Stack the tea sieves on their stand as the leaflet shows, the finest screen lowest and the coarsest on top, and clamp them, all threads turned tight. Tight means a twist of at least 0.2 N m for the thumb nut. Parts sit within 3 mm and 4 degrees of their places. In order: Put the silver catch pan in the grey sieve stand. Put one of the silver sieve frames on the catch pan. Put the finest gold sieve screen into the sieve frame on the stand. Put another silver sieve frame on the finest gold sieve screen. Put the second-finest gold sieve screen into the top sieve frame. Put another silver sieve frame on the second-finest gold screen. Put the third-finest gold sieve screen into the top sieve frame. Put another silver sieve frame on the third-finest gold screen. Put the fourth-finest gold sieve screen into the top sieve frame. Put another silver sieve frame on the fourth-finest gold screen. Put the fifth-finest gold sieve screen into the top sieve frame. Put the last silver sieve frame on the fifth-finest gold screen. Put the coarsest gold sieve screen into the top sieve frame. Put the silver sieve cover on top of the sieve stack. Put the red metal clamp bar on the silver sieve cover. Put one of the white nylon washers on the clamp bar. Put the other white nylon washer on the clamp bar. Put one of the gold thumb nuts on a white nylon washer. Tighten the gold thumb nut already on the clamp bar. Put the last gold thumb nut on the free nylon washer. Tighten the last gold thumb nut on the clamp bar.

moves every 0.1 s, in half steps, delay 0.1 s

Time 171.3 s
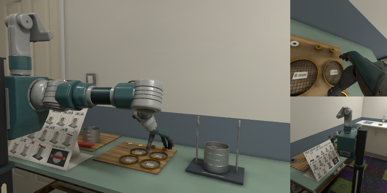C505 R517595497500600500582500557096t515483621i521608623m504611623r488611619l472608599e500518404

hold
R497516503501500497500
R496532508503500497500t500503502i500495502m500498502r500499501l500497503
R498538507503500497500t500505503i500493503m500495503r500496502l500495504
R499534503t501506502m500495502r500496502
R498522501t501506502i500495501m500494501r500496502l500496502
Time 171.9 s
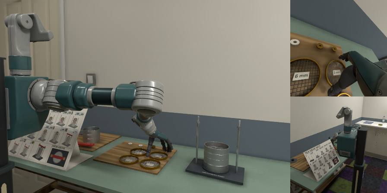C505 R517601499502600502582497557096t515487623i521602625m504608625r488609620l472605602e502519408

Ri500495500m500495500r500496501l500497502
Rt500503501r500495500l500499501
Rt500504501i500497499m500494500r499495500
Ri500496500m500494501r499495500l501498501
Rt501505502i500495500m500493501r500494500l500496502
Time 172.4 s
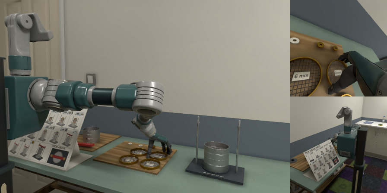C505 R517602499502600502582497557096t514487623i521596625m504604624r487601621l472601604e502519408

Rt501510502i500494500m500493501r500495500l500496502
Rt501506502i500501500r500495500l500496502
Rt501500500i500501500r500495500l500496502
Rm500494500r500495500l500496502
Rr500499500l500496502
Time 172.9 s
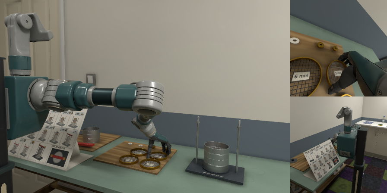C505 R517602499502600502582497557096t515486622i521594625m504600624r487593621l472592608e502519408

Rm500494501r500501500l500495501
Rm500493501l500495501
Rl500494500
Rl500495500
Rl500495500
Rm500494500l500495500
Rl500495500
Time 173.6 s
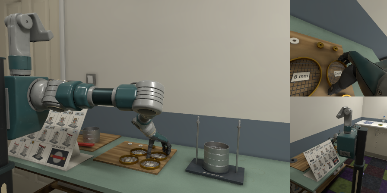C505 R517602499503600503582496557095t515486622i521594625m504597625r487594621l472582609e502519408

Rl500495500
Rt500506502i500496501m500497501r500499500l500507501
Rt500518504i500490501m500494501r500497500l500513500
Rt501529505i500485501m500491501r500496500
Rt501531504i499485500m501489500r500495500
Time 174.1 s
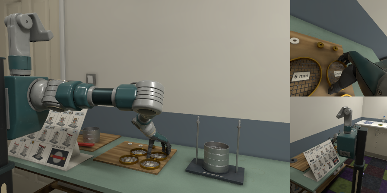C505 R517602499502600502582497557089t515489623i521592626m504596625r487593621l472590609e502519408

Rt501531504i499482499m501486500
Rt501532504r501495501l500497500
Rr501494501
R497506497r501495500
R497496497
R499482496
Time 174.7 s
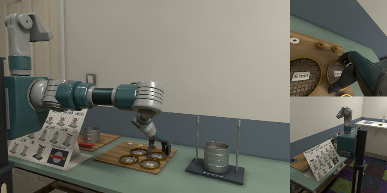C505 R517602499502600502582497557088t515489623i521591625m504594625r487592622l472587609e502519408

R504462488500498500500
R511448471500496500500e482482453
R525450445500490500500e470472430
R538458421500484500500e457462419
R545466409500482500500e450454416
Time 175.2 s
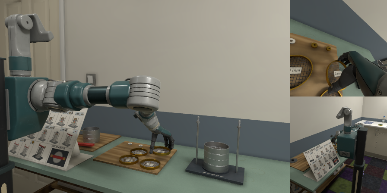C505 R522591488502600502578498562088t516489623i521591625m504594625r487592621l472587609e495513394

R545468408500482500500
R545468408500484500500t498532504m500489499
R547468408500484500500
R547468410499482498500e453450463
R549466409499482498500e459472466
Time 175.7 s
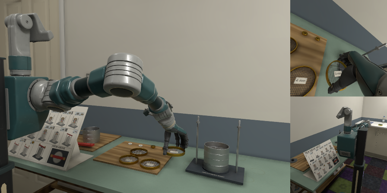C505 R535582463501600502568498574088t515489623i521590625m504594625r487592621l472587609e482499379

R549466409497484499500e462508458
R552466412498482501500
R560468422498480501500
R570468440500480500500
R581470476500482500500
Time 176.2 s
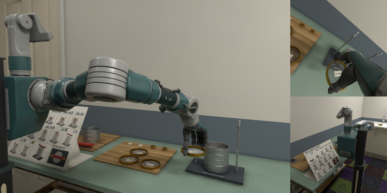C505 R548574443500600501556499583088t515489623i521590625m504594625r487592621l472587609e476505370

R587474514498484501500
R581482552497488499500
R570490575
R558496584499498498500
R546500579
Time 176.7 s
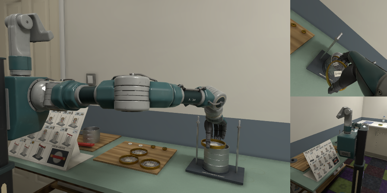C505 R569569453499600501547500588088t515489623i521590625m504594625r487592621l472587609e490514384

R531502559
R517500537
R508500518
R504500511
R503500508
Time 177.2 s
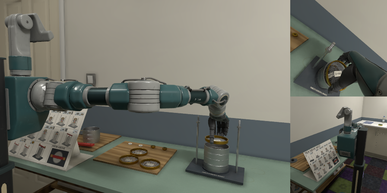C505 R576569464500600500547500588088t515489623i521590625m504594625r487592621l472587609e498517398

R501500504
R499500503
hold
hold
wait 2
R498512501
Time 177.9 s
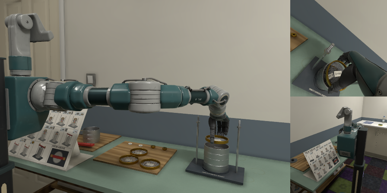C505 R577569465500600500547500588088t515489623i521590625m504594625r487592621l472587609e498517399

R499522503
R499524503
R499518503
R498516501
R498512501
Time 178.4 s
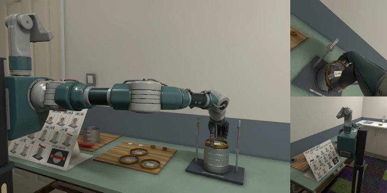C505 R577574466500600501547499588088t515489623i521590625m504594625r487592621l472587609e499518400

R497508499
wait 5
R498504501t499523504i499487500m501492500r501496500
Rt500508502i500496500m500497500r500499500
Rt500499500i500501500m500501500r500501500
Rt500499499i500501500m500502500r500502500l500502500
Rt500499499i500502500m500502500r500502500l500501500
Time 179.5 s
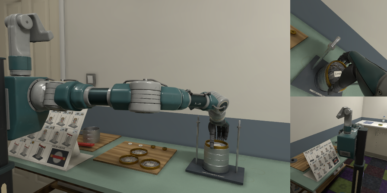C505 R577575466500600501547499588093t515485622i521591625m504595625r487592621l472587609e499518400

R496502501t500499499i500503500m500503500r500503500l500502500
Rt500495497i500508500m500508500r500507500l500506498
Rt500494497i500511500m500512500r500508500l500510496
Rt501496498i499509499m500508500r500511500l500511495
Rt501500500i500506499r500507500l500510495
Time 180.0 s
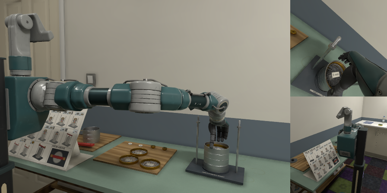C505 R577575466500600500547500588096t515480619i521604625m504607625r487603622l472598605e499518400

Rt500503501r500504500
Rt500504502i500501500
Rt500504502
Rt500504502
Rl500501500
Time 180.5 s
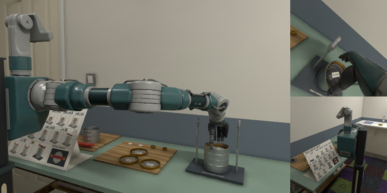C505 R577575466500600500547500588096t516485622i521606624m504607625r487607622l472604602e499518400

hold
Rt499502501
hold
hold
R498480501t500495497i500506496m500507496r500506496l500506496
R491460503t500492495i500509495m500508495r500508495
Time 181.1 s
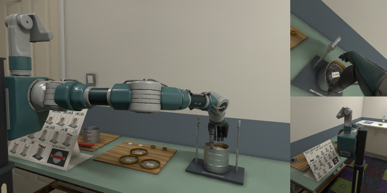C505 R577574466500600500547500588096t515486622i521606624m504607625r487608621l472604602e499517400

R467446515500494500500
R440446529500490500500i500503498l500504497
R418462543500486500500t500499500
R401482551500484500500
R397494557500484500500l500501499
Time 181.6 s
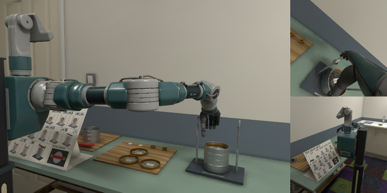C505 R564563473500600500540499592096t515479618i521614619m504615620r487615617l472612597e495514393

R394496555501484502500
R394498555501484502500
R396498555500482500500e499504498
R397496557500482500500
R395496557501484502500
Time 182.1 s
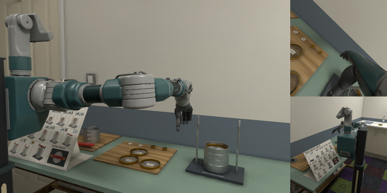C505 R537562487501600500526499597096t515479618i521614619m504615620r487615617l472610598e494513391

R394496555499484503500l499503498
R396496555500482500500
R396498555500482500500
R396496555501484502500
R394496555501484502500
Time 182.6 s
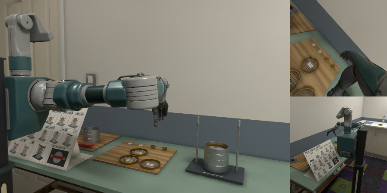C505 R510560502500600500511500599096t515479618i521614619m504615620r487615617l472613596e497514397

R394496555500482500500
R394498555500482500500
R396498555501484502500
R396496555501484502500
R396496555500482500500
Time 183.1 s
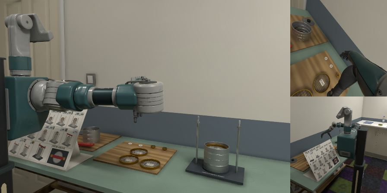C505 R485559515500600500497500600096t515479618i521614619m504615620r487615617l472613596e502519410

R396496555500482500500
R396496553500484500500e508522603
R396496553500484500500
R396496553500484500500
R396498555501484502500
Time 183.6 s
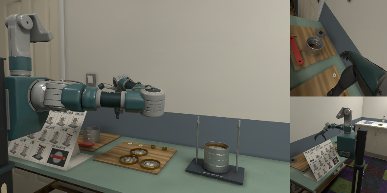C505 R455558532500600500480500598096t515479618i521614619m504615620r487615617l472613596e505527443

R396496555501484502500
R396498553500482500500
R396504553500482500500
R401524551502484499500
R412546545502486499500
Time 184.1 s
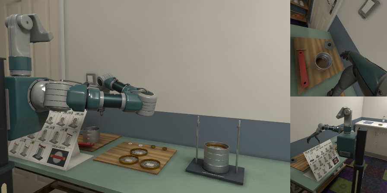C505 R431557545500600500467500594096t515479618i521614619m504615620r487615617l472613596e498531467

R433572534500490500500e466530550
R455586522501494502500
R476578510
R491558503
R497530499502500499500
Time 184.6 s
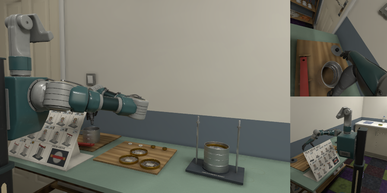C505 R416576553499600500459500591096t515479618i521614619m504615620r487615617l472613596e490540479

hold
R497502499
hold
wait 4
R499500496
hold
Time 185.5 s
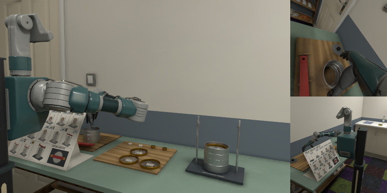C505 R415578553499600500459499591096t515479618i521614619m504615620r487615617l472613596e490541478

hold
R497502499
hold
R497504499
R496518501
R497534503t500504502i500498501m500498501r500498502l500497502
R497540503t500507504i500496503m500496503r500495503l500495503
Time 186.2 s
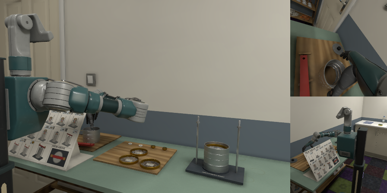C505 R415580553499600500459500591096t515479618i521614619m504615620r487615617l472613596e490542478

R498536501r500495503l500496503
R497522499t500506503i500495503m500496503r500494503l500495504
Rt500507502i500494503m500495502r500495502l500495504
Rt500502501i500494503m500495502r500495501l501495503
R497502499i500499500m500495501r500495501l501496502
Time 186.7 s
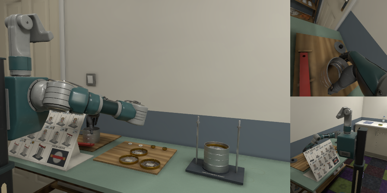C505 R415586554499600500459499591096t515488623i521608623m504607624r487606621l472604603e489545477

Rt500499500m500496501r500494500l500498501
Rm500495501r500495500
Rt500508503i500496502m500498501l500499501
Rt500524505i500490503m500495500r500497501l500498501
Rt501538505i499483504m500491501r501495501
Rt501540504i499481504m501489501r501494501
Rt500538503i499480504m501488501
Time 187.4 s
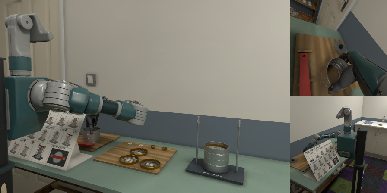C505 R415586553499600500459499591096t515489623i521605625m504604625r487601621l472600605e489545477

Rr501493501
R497502499
R497490499
R501476497
R513458487500502500500
R529452473500506500500
R554462454500510500500e538470445
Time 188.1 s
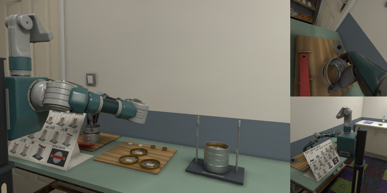C505 R417580552499600500460500592096t516490623i521605624m504604625r487601621l472600605e490543477

R573478441500512500500t498537503m501487501e548470418
R582486432500514500500
R584488431499516498500
R584488431499516498500
R584488431500516500500
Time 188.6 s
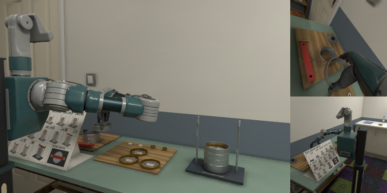C505 R440574534500600501474499596096t515489623i521605624m504604625r487601621l472600605e503534449

R583488429498516501500
R584488431499516498500
R584488431499514498500
R584488431500514500500
R585486433500516500500
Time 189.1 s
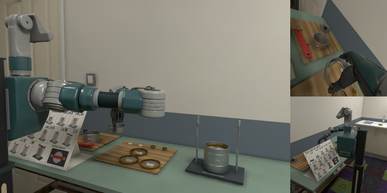C505 R463571516499600501487499599096t515489623i521605624m504604625r487601621l472600605e504522417

R585488433499516498500
R585488433499516498500e462454403
R586488430498516501500e457464407
R587486432500516500500
R585488433499516498500
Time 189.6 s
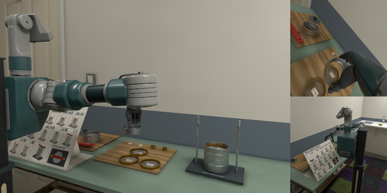C505 R484568499499600500500500600096t515489623i521605624m504604625r487601621l472600605e496512396

R585486433499516498500
R586486430500516500500
R587488432500516500500
R585488433499516498500e467502460
R585488433497516499500
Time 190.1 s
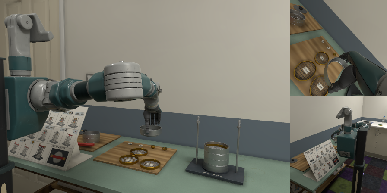C505 R509564479500600501516499599096t515489623i521605624m504604625r487601621l472600605e483507377

R584486431500516500500
R584488431500516500500
R585488433499516498500t499536503i499482504m500487501r501492501
R587488432499516498500
R585488433500516500500
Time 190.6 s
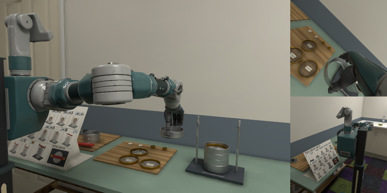C505 R530561463500600501529499596096t515489623i521605624m504605625r487601621l472600605e478508372

R585486435500516500500
R587488438497514499500
R594494453497514499500
R599502474500514500500
R599514510500512500500
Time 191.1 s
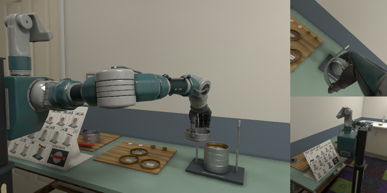C505 R557559447499600501543500590096t515489623i521605624m504605625r487601621l472600605e483511376

R589524543499510498500
R572528568
R553528575
R533522560
R517514538t498535503i499481504r502491502
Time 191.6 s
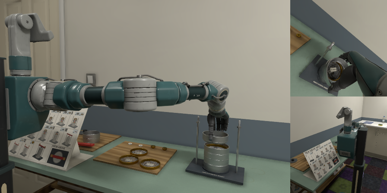C505 R575565462499600500547500588096t515489623i521605624m503605625r487601621l472600605e496516395

R509506520
R505504513
R503504508r501493501
R499502504
hold
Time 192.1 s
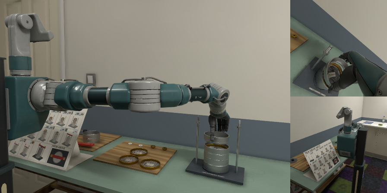C505 R577566465500600500547500588096t514489623i521605625m504604625r487601622l472600605e498516398

hold
R498500501
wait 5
R497498503
hold
hold
hold
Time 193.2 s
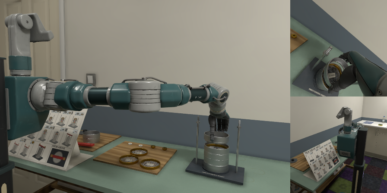C505 R577566465500600500547500588096t514489623i521605625m504604625r487601622l472600605e498517399

R498512494t500535504i499482504
R499522492
R499522492
R499516496
R499514498
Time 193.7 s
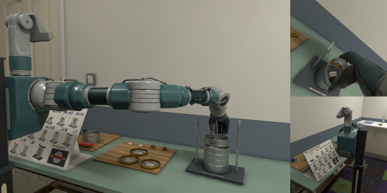C505 R577570464500600500547500588096t514489623i521605625m504604625r487601622l472600605e498517398

R499512503
hold
R498502501
hold
hold
hold
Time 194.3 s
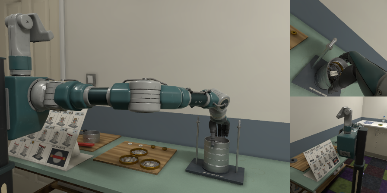C505 R577572464500600500547500588096t514489623i521605625m504604625r487601622l472600605e498517399

hold
R497500499t500526504i499487503m501491501r501494501
Rt500509502i500496501m500497500r500498500
Rt500499500i500501500m500501500r500501500
Rt500499499i500501499m500501500r500502500l500502499
Rt500499499i500502499m500502500r500502500l500503498
Rt500499499i500502498m500502499r500502500l500503498
